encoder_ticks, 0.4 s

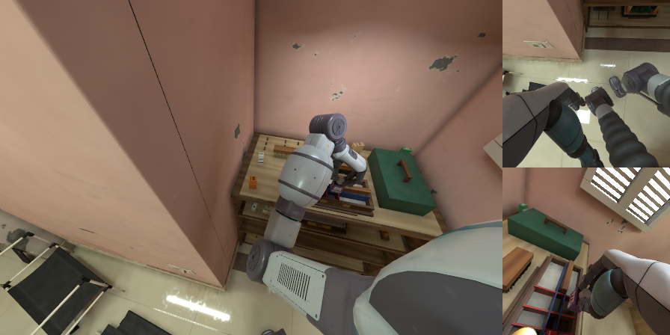R joints 45 -13 38 117 -74 -115 62, 445 -512 923, -1 -1 -100, -73 -68 1, 14, tips 22 39 153, 34 73 155, 9 74 155. L joints -23 15 -15 133 7 -101 24, 74 143 674, -77 -5 -63, -63 -3 78, 119, tips 21 14 152, 30 -130 154, 6 -130 154. Torso joints 509. Base. Camera 169 -29 1477, 62 -24 -75, -36 -93 0
2555,1906,2485,3384,1207,741,2752,14,22,39,153,34,73,155,9,74,155,1781,2220,1882,3561,2128,899,2324,119,21,14,152,30,-130,154,6,-130,154,509,0,0,2048

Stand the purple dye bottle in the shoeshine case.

2546,1908,2484,3378,1221,740,2763,0,23,54,149,33,66,152,9,66,151,1781,2220,1882,3560,2128,900,2324,119,21,13,152,30,-130,154,6,-130,154,509,0,0,2048
